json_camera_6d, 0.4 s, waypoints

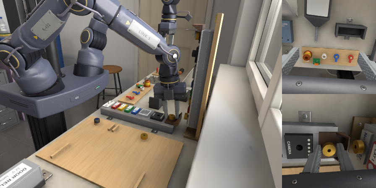R 115 78 677, 12 94 33, 95 -1 -30, 29. L 122 -214 862, -3 92 40, -43 35 -83, 110. Base. Camera 1149, 3 -92 -40
{"right": {"position": [0.115, 0.078, 0.677], "rotation": [0.280, -0.354, 0.892, 0.953, -0.010, -0.303], "gripper": 0.029}, "left": {"position": [0.122, -0.214, 0.862], "rotation": [0.904, 0.194, -0.381, -0.427, 0.352, -0.833], "gripper": 0.110}, "base": [0.000, 0.000, 0.000]}

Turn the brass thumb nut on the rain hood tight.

{"right": {"position": [0.115, 0.078, 0.676], "rotation": [0.053, -0.347, 0.936, 0.992, -0.087, -0.088], "gripper": 0.015}, "left": {"position": [0.122, -0.214, 0.862], "rotation": [0.904, 0.194, -0.381, -0.427, 0.351, -0.833], "gripper": 0.110}, "base": [0.000, 0.000, 0.000]}
